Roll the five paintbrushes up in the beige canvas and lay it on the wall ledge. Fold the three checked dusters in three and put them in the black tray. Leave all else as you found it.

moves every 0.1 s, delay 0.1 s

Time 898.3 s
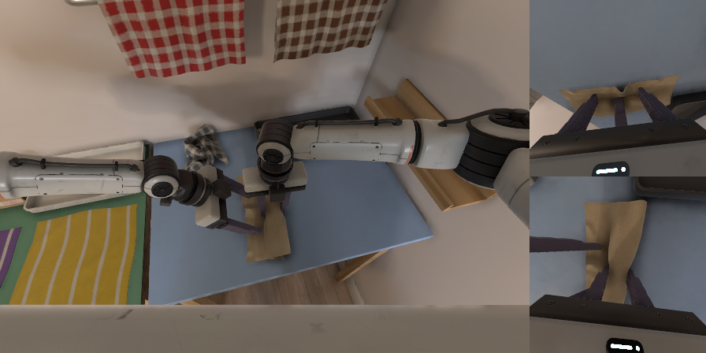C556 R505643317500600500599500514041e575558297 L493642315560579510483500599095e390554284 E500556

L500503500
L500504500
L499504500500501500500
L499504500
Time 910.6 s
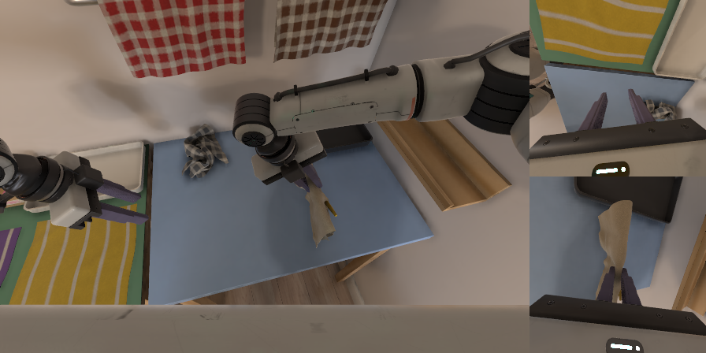C556 R529619322549586512585450516014e567538302 L429622309529593521450496586050e362536241 E500556

hold
hold
hold
R500500500500500500496
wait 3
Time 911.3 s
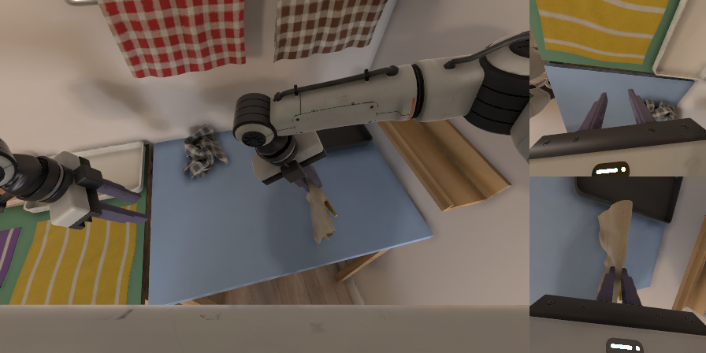C556 R529619322549587511585450516014e567538302 L428622309529593521450496586050e362536241 E500556

hold
hold
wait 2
R498500500500500501500
R495500499499500502500
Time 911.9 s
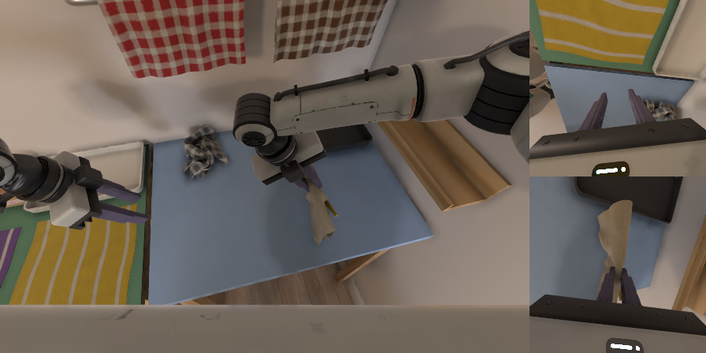C556 R529619322549587511585450516014e567538302 L428622309529593521450496586050e362536241 E500556

R491500498499500504500
R487500497499500506500
R484500496498500507500
R482500496498500507500
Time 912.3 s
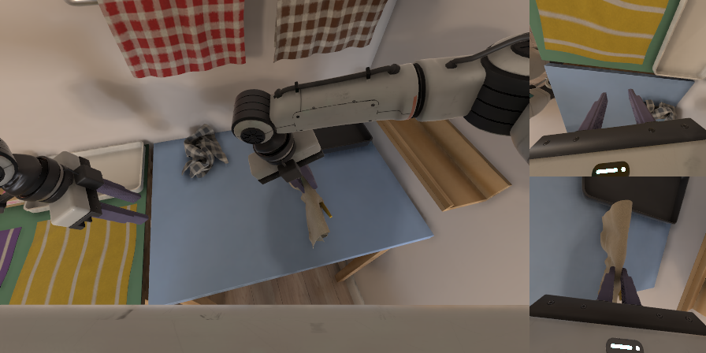C556 R525619321544589510588455517014e567538302 L428622309529593521450496586050e362536241 E500556

R481501496498500508500
R481501496498500508500
R482501495498500508500
R481500495498500508500
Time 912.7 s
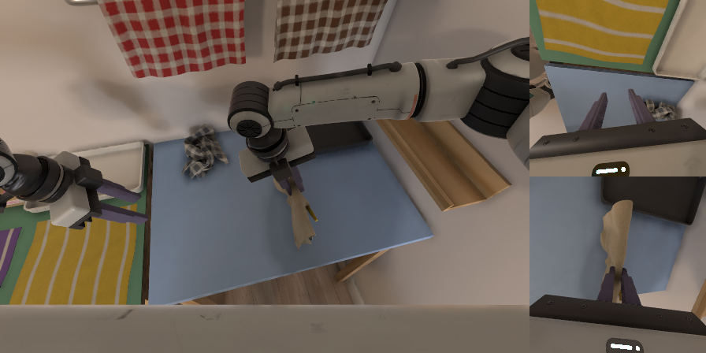C556 R517619319533594508592466518014e567540302 L429622309529593521450496586050e362536241 E500556

R481500496498500508500
R481500496498500508500
R481501496498500508500
R481501496498500508500
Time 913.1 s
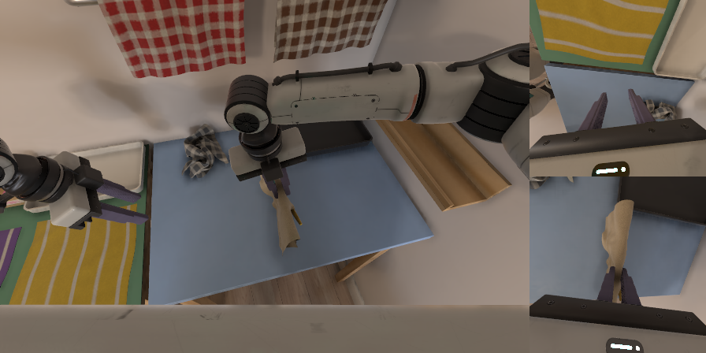C556 R509619317521598505596478519014e567541302 L428622309529593521450496586050e362536241 E500556

R481500496498500508500
R482500496499500508500e500501500
R482501495499500508500
R481502495498500508500
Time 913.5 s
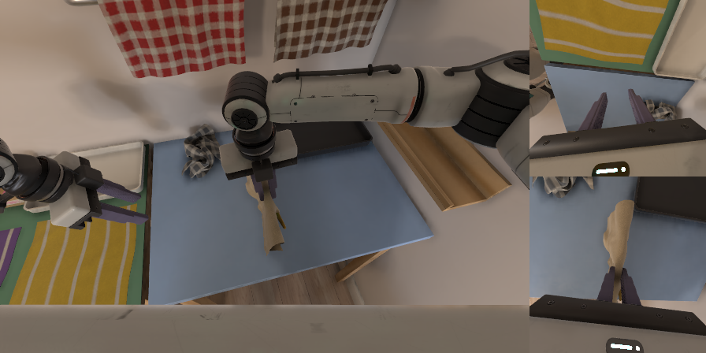C556 R501619316511599502597489519014e567543302 L428622309529593521450496586050e362536241 E500556

R481503496498500507500
R481503496498500507500
R481502496499500507500
R482503496499500507500
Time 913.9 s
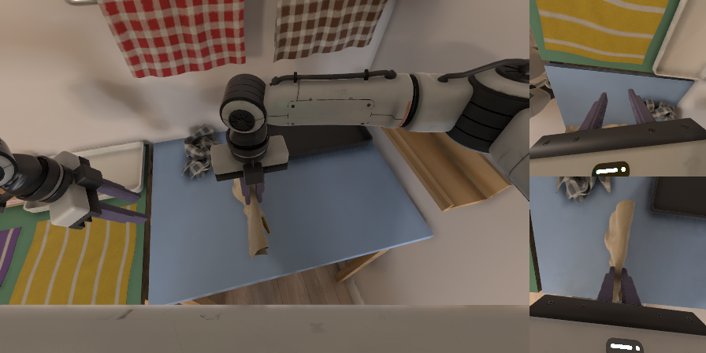C556 R492620314499600499598502520014e567546301 L428622309529593521450496586050e362536241 E500556

R482503496498500507500
R482503497498500506500
R483503496499500506500
R486504497499500505500
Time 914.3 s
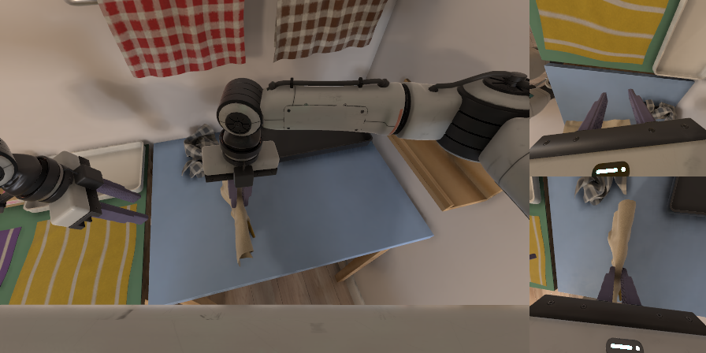C556 R484622312489599497597512519014e565549301 L428622309529593521450496586050e362536241 E500556

R490505498499500504500
R494507498
R498508499500500501500
R502509501
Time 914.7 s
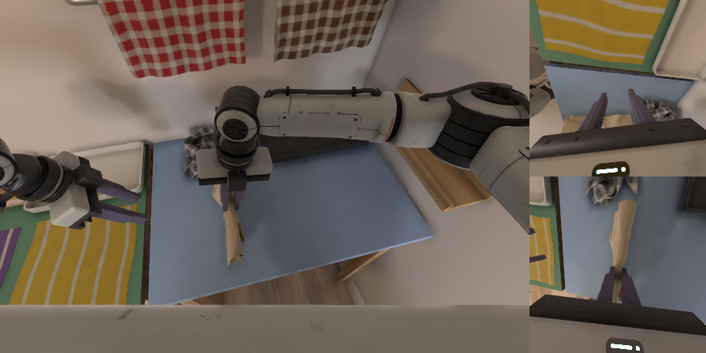C556 R479624311483598496597517519014e564552300 L428622309529593521450496586050e362536241 E500556

R506509502500500501500
R508507502
R509506502500500501500
R510506502500500501500
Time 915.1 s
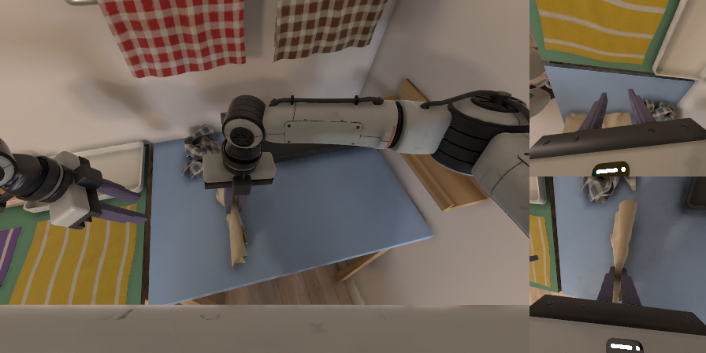C556 R481628312482598496596519519014e567554300 L429622309529593521450496586050e362536241 E500556

R511506502
R511506503499500501500
R511507503
R511506503500500501500
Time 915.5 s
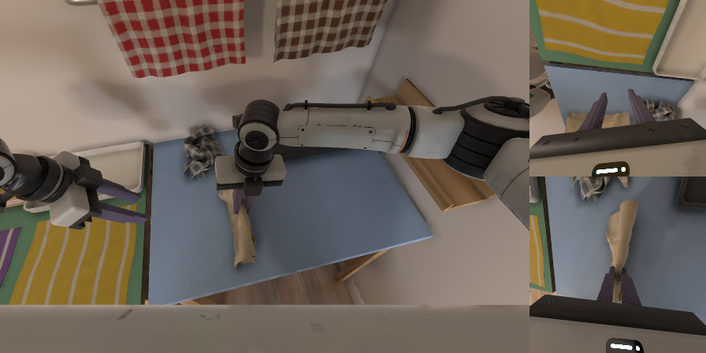C556 R486631313481598495596520519014e571556299 L428622309529593521450496586050e362536241 E500556

R510505502500500502500
R510505503e512500497
R510505503499501501500e510498498
R510505502500500502500
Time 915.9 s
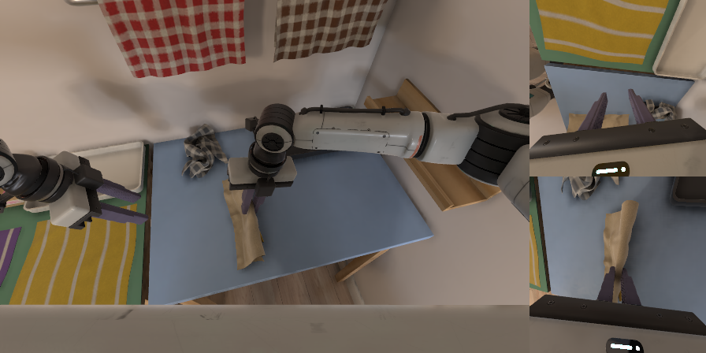C556 R490633314478597495596522519014e577557297 L428622309529593521450496586050e362536241 E500556

R509505502500500502500
R509505502
R509505502499500501500
R507504502
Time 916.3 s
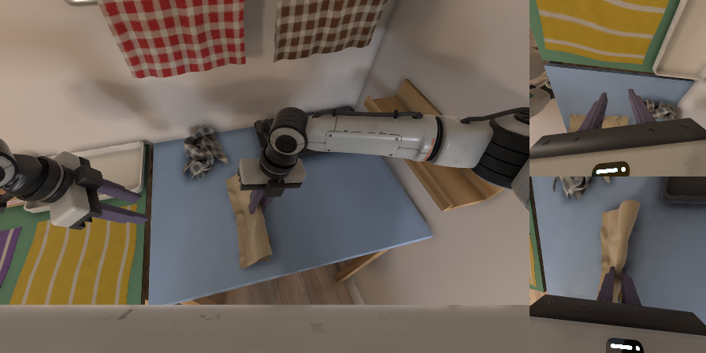C556 R494636315476597495595524518014e581557296 L428622309529593521450496586050e362536241 E500556

R505502501500500501500
R503502501500500501500
hold
hold
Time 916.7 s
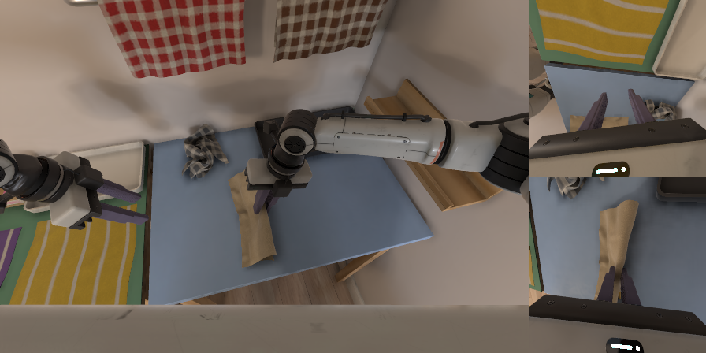C556 R497637315474596494595526519014e584558295 L428622309529593521450496586050e362536241 E500556

R500500500
hold
R500500500500500500508
R501500500
R501501500500500500510
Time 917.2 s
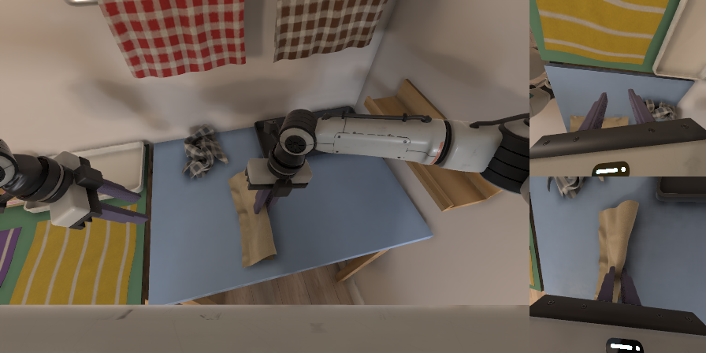C556 R497637315474596494595526519014e584558295 L428622309529593521450496586050e362536241 E500556

R501502500500500501500
R502502500499500501503
R503502500499500502500
R503502501500500502496
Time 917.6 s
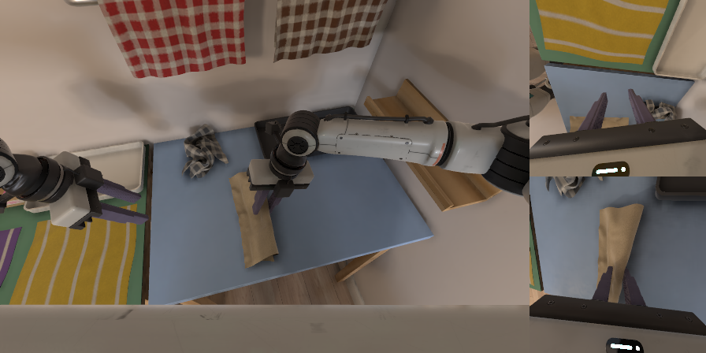C556 R498638315473596494594527518024e585559294 L429622309529593521450496586050e362536241 E500556

R502502500500500502500
R502501500500500501503
R503500501500500501500
R503500501500500501518
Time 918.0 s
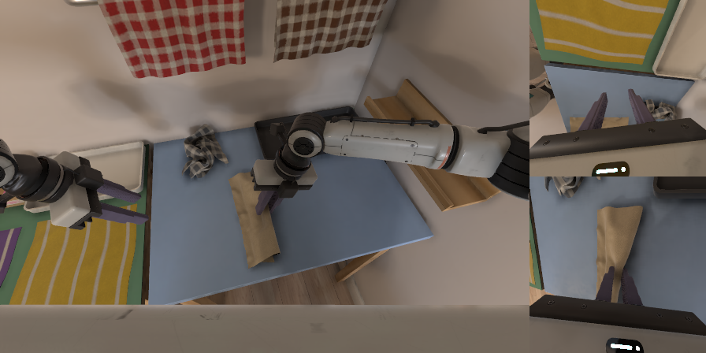C556 R499639315471595493594530518017e587560293 L428622309529593521450496586050e362536241 E500556

R502499501
R501498501500500500507
R502498501
R502498500500500500508
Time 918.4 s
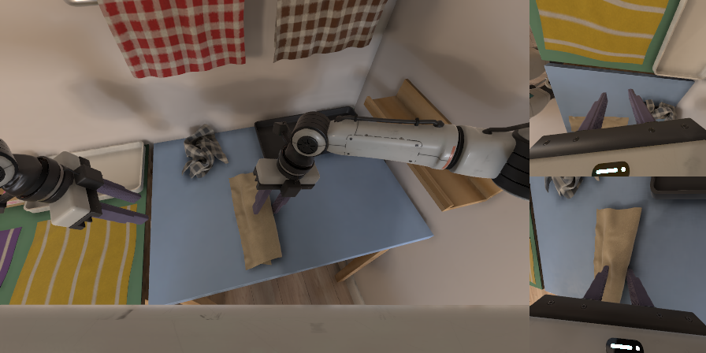C556 R500638316470595493593531518042e588559292 L428622309529593521450496586050e362536241 E500556

R502497500
R502496501
R503494501
R503492500
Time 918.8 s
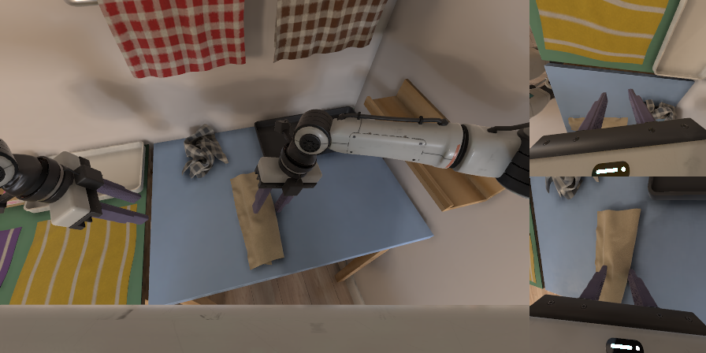C556 R501637316470595493593531518050e589559292 L428622309529593521450496586050e362536241 E500556

R503491500
R503490501
R502490501
R502490501
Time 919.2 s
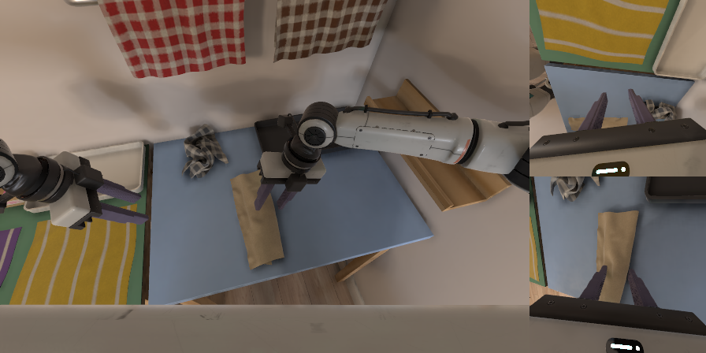C556 R502633316470595493593531518050e591557292 L428622309529593521450496586050e362536241 E500556

R502490500
R502492500
R502495501
R501496501
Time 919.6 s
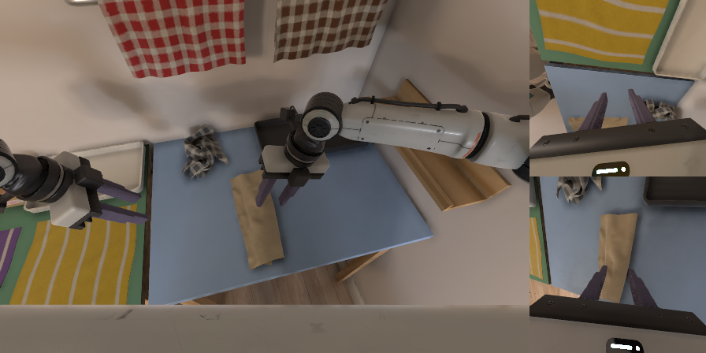C556 R503629316470595493593531518050e592555292 L428622309529593521450496586050e362536241 E500556

hold
hold
hold
R500500499499502500500 L500500501500501501500
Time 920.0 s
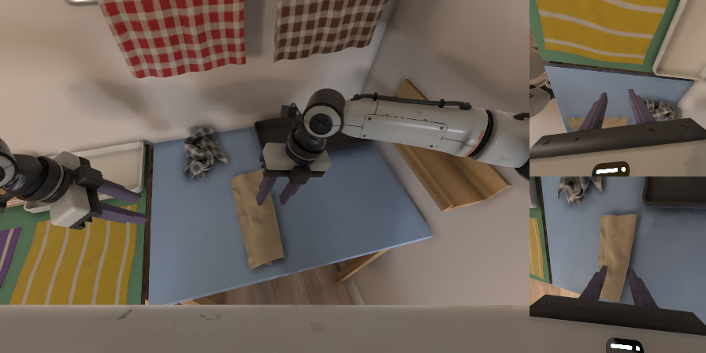C556 R503628317470595493593531518050e592554292 L428622309529593521450496586050e362536241 E500556

R500500499499504499500 L501500501500503501500
R501500498499508498500 L502500502500506501500
R501500497498512498497 L502500503500508502500
R501499497497515498500 L503500504501509503500
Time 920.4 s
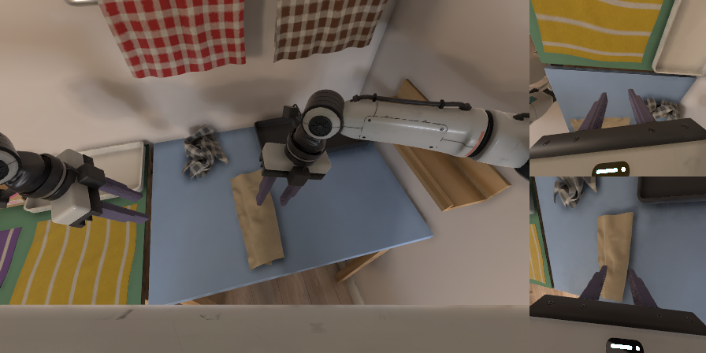C556 R503628316471596494595529509050e592554292 L429622310529594519456495590050e362536243 E500556

R501499496497517497500 L504500504501510503500
R501499496497518497500 L503500504501511502500
R501499496497518497497e499496502 L503499504501512502500
R501499496497517497500 L504499504501512503500
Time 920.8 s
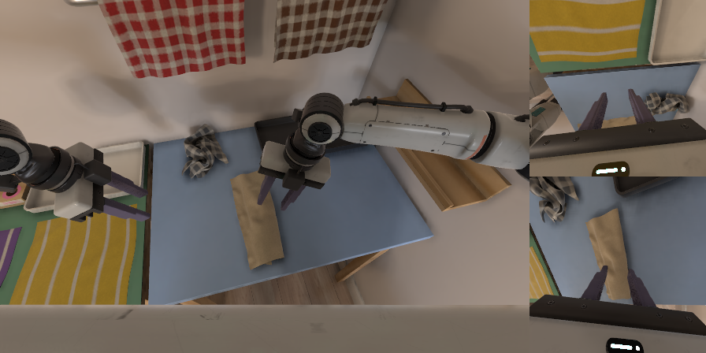C556 R504627314474596497595525482046e592555292 L430622312528595516471493595050e363536247 E500556

R500499496497517497500 L504500504501511503500
R501499496497518497500 L503500504500511503500
R501499496497518497500 L503500504500511503500
R501499496497518497497 L503500505501511503500
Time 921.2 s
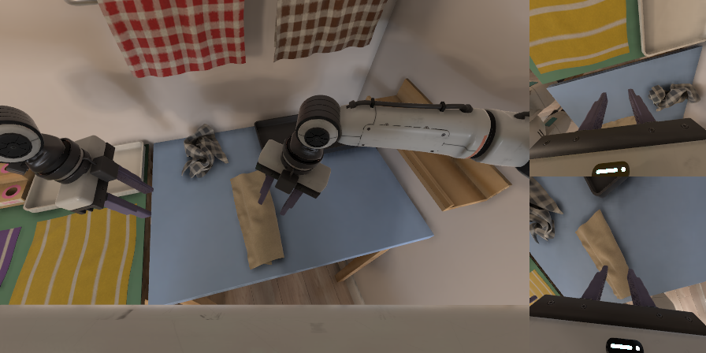C556 R504626313478598500588520456046e591553293 L432622313526596512489491599050e365536252 E500556

R501499496497518497500 L504500504501511503500
R501499496497517497500 L504499504501511502500
R501499496497517497500 L503499504501511502500
R501499496497518497500 L503500504501511503500e505496512
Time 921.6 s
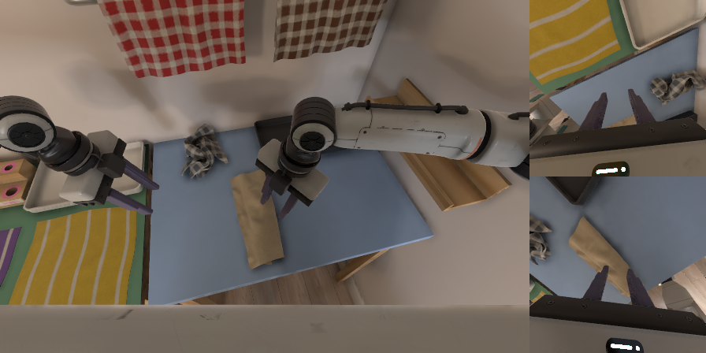C556 R505626311482598500575514436043e590554293 L434622315524597509504490599050e367536257 E500556

R501499496497518497500 L504500505501512503500
R501500496497517497500 L503500505501511503500
R501500496497517497497 L503501503501511503500
R501499496497518497500 L503500504501511503500
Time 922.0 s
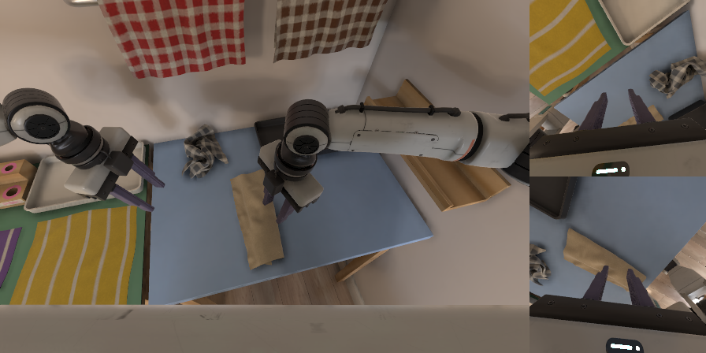C557 R505627307487599500554507416043e588556293 L435623313521598507522489597050e370536257 E500556

R501499496497518497500 L504500504500511503500
R500499496497517497500 L505500504500511503500
R500500496497518497500 L507500505501511502500
R499500495498518498500 L510501506501511502500
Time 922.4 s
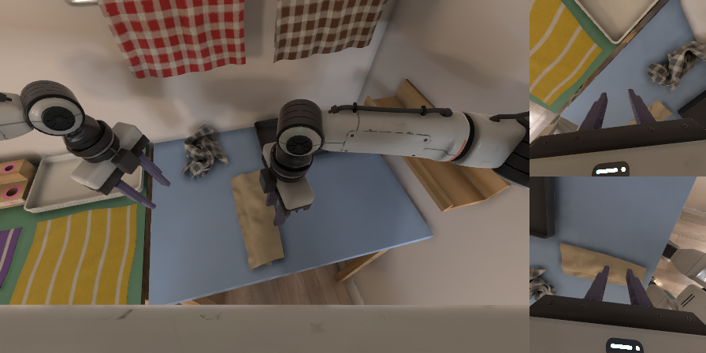C556 R505626307491600499528501404040e586556295 L437622319517598504541489591050e372535267 E500556

R498501495499518499500e497501501 L513503505500511502497
R497502494499518499500 L516503505500511502500
R497502494499518499497 L517503506501510502500
R496502494499519499500 L517504506501510502500e515497519
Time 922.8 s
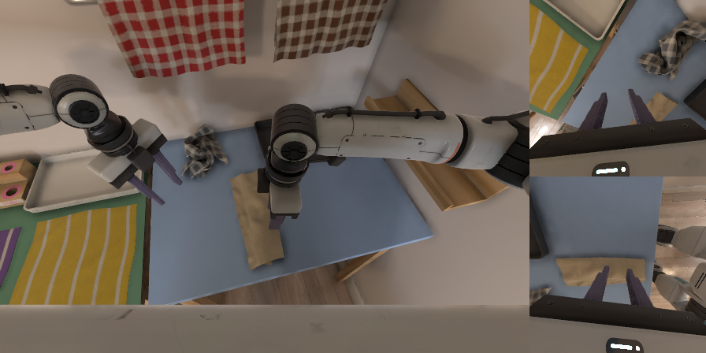C556 R504626305493600499500499400040e584556295 L443623321515599501556491582050e377535274 E500556

R496502495499519499496 L517504506500510501493
R497502495499518499500 L518503506500510501500
R497502494500518499500 L518503506500510502500
R497502494500519499500 L518504506500511502500
